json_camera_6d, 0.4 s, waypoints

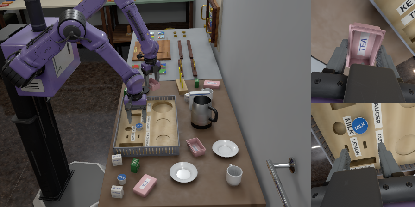R -83 74 1384, 5 83 55, 100 -2 -6, 56. L -20 -116 1669, 5 83 55, -83 34 -44, 55. Base. Camera 937, -5 -83 -56
{"right": {"position": [-0.083, 0.074, 1.384], "rotation": [0.040, -0.556, 0.830, 0.998, -0.018, -0.059], "gripper": 0.056}, "left": {"position": [-0.020, -0.116, 1.669], "rotation": [0.559, 0.437, -0.705, -0.828, 0.344, -0.443], "gripper": 0.055}, "base": [0.000, 0.000, 0.000]}

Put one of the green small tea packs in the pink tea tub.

{"right": {"position": [-0.085, 0.118, 1.324], "rotation": [-0.437, -0.483, 0.759, 0.898, -0.278, 0.340], "gripper": 0.056}, "left": {"position": [-0.089, -0.083, 1.575], "rotation": [0.098, 0.547, -0.832, -0.994, 0.093, -0.057], "gripper": 0.053}, "base": [0.000, 0.000, 0.000]}
